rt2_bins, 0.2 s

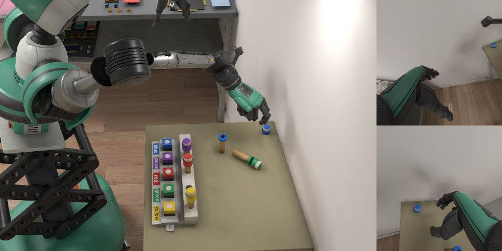R 633 -373 104, 16 4 -99, 53 -85 5, 55, tips 15 11 124, 24 82 126, 6 81 125, -10 40 66, -22 39 59. L 513 -16 287, 0 0 -100, -100 0 0, 96, tips 15 12 123, 21 -106 124, 4 -106 125, -13 -107 122, -28 -104 102. Base. Camera 27 -1178 960, 32 67 -67, 91 -42 1

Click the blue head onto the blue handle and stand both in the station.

0 158 131 113 129 124 88 109 128 128 128 128 128 128 128 128 128 128 128 128 128 128 128 128 128 128 128 128 128 0 128 128 128 128 128 128 128 128 128 128 128 128 128 128 128 128 128 128
